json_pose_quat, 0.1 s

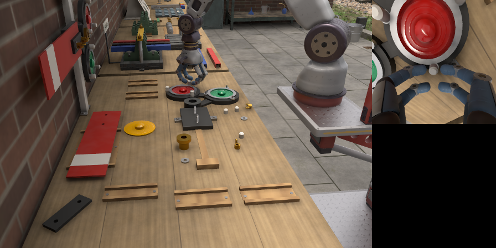R 691 -300 24, -2 -2 -100, 77 -64 -1, 24, tips 19 -20 131, 18 19 131, -18 15 129, -18 -15 130. Base. Camera 833 1011 522, -8 -88 -47, -100 9 -1
{"arm": {"position": [0.691, -0.300, 0.024], "rotation": [0.002, 0.906, 0.424, -0.013], "gripper": 0.024, "thumb": [0.019, -0.020, 0.131], "index": [0.018, 0.019, 0.131], "middle": [-0.018, 0.015, 0.129], "ring": [-0.018, -0.015, 0.130]}, "base": [0.000, 0.000, 0.000]}

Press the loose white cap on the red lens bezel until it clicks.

{"arm": {"position": [0.691, -0.300, 0.027], "rotation": [0.001, 0.906, 0.424, -0.010], "gripper": 0.021, "thumb": [0.018, -0.019, 0.131], "middle": [-0.018, 0.018, 0.130], "ring": [-0.018, -0.017, 0.130]}}
